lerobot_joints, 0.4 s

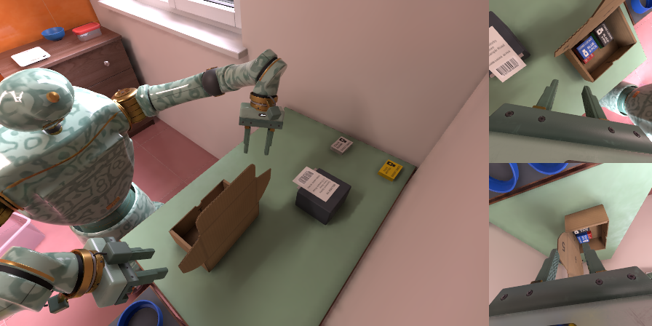R joints 126 40 -78 90 -95 89 -49, 637 -103 187, 21 57 -80, -96 25 -7, 45. L joints 125 41 -69 66 156 -136 26, 655 271 189, 4 -36 -93, -85 -50 15, 46. Torso joints 92. Base. Camera 912 -141 686, -39 53 -75, 84 54 -6
{"right_j1.pos": 126.5, "right_j2.pos": 39.9, "right_j3.pos": -77.8, "right_j4.pos": 90.4, "right_j5.pos": -95.0, "right_j6.pos": 88.7, "right_j7.pos": -48.7, "right_grip.pos": 41, "left_j1.pos": 124.9, "left_j2.pos": 41.3, "left_j3.pos": -69.3, "left_j4.pos": 66.2, "left_j5.pos": 156.4, "left_j6.pos": -136.3, "left_j7.pos": 26.1, "left_grip.pos": 42, "t1.pos": 91.7, "forward.pos": 0.0, "left.pos": 0.0, "turn_left.pos": 0.0}

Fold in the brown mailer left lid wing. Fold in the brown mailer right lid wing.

{"right_j1.pos": 124.3, "right_j2.pos": 38.9, "right_j3.pos": -76.3, "right_j4.pos": 86.3, "right_j5.pos": -94.8, "right_j6.pos": 85.3, "right_j7.pos": -43.1, "right_grip.pos": 41, "left_j1.pos": 130.1, "left_j2.pos": 20.7, "left_j3.pos": -65.2, "left_j4.pos": 35.5, "left_j5.pos": 150.3, "left_j6.pos": -148.8, "left_j7.pos": 1.1, "left_grip.pos": 42, "t1.pos": 91.8, "forward.pos": -0.1, "left.pos": -0.2, "turn_left.pos": 0.0}
